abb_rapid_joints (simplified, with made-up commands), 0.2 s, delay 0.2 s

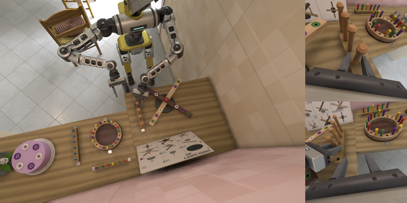R joints 74 71 -86 134 -150 66 75, 468 -248 116, 77 1 -63, 2 -100 1, 53. L joints 86 -1 -107 73 -139 40 68, 570 -157 65, 63 -46 -62, -59 -81 -1, 32. Torso joints 421. Base. Camera 895 -214 1094, -29 16 -94, 32 94 6
T_ROB_R: MoveAbsJ [74.2,71.2,-86.3,134.3,-150.3,66.2,74.8], v10, fine, tool0;
T_ROB_R: g_MoveTo 53.1;
T_ROB_L: MoveAbsJ [86.3,-0.9,-106.7,73.4,-138.5,40.1,68.3], v10, fine, tool0;
T_ROB_L: g_MoveTo 31.5;
Set_torso [420.8];
Set_base [0.0,0.0,0.0];

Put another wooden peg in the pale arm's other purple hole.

T_ROB_R: MoveAbsJ [73.9,71.4,-86.4,134.5,-151.2,66.1,75.1], v10, fine, tool0;
T_ROB_R: g_MoveTo 31.1;
T_ROB_L: MoveAbsJ [86.2,-0.9,-106.7,73.3,-138.6,40.0,68.3], v10, fine, tool0;
T_ROB_L: g_MoveTo 0.0;
Set_base [-0.1,0.0,0.0];
